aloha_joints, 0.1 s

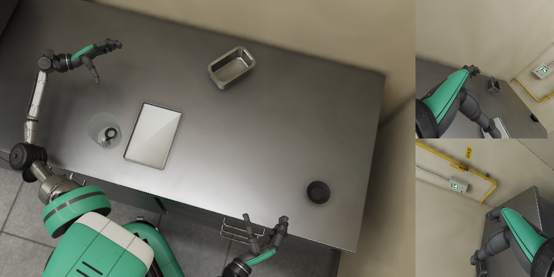R joints 57 53 -28 137 27 -58 153, 543 -95 307, 54 83 13, 83 -50 -27, 96, tips 15 -12 123, 21 106 124, 4 106 125, -13 107 122, -28 104 102. L joints -33 56 74 76 139 -67 8, 373 640 181, 58 -79 -19, -81 -58 -8, 96, tips 15 32 110, 21 -126 111, 4 -127 112, -13 -127 108, -29 -120 89. Torso joints 171. Camera 324 -158 1481, 16 28 -95, 88 -48 0
[-0.582, 0.982, 1.286, 1.322, 2.421, -1.175, 0.140, 1.00, 0.015, 0.032, 0.110, 0.021, -0.126, 0.111, 0.004, -0.127, 0.112, -0.013, -0.127, 0.108, -0.029, -0.120, 0.089, 0.990, 0.921, -0.485, 2.392, 0.473, -1.011, 2.678, 1.00, 0.015, -0.012, 0.123, 0.021, 0.106, 0.124, 0.004, 0.106, 0.125, -0.013, 0.107, 0.122, -0.028, 0.104, 0.102, 0.171]

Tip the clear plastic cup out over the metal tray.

[-0.632, 0.851, 1.328, 1.410, 2.437, -1.273, 0.117, 1.00, 0.015, 0.033, 0.110, 0.021, -0.126, 0.111, 0.004, -0.127, 0.112, -0.013, -0.127, 0.108, -0.030, -0.122, 0.087, 0.989, 0.921, -0.484, 2.393, 0.473, -1.012, 2.679, 1.00, 0.015, -0.012, 0.123, 0.021, 0.106, 0.124, 0.004, 0.106, 0.125, -0.013, 0.107, 0.122, -0.028, 0.104, 0.102, 0.171]
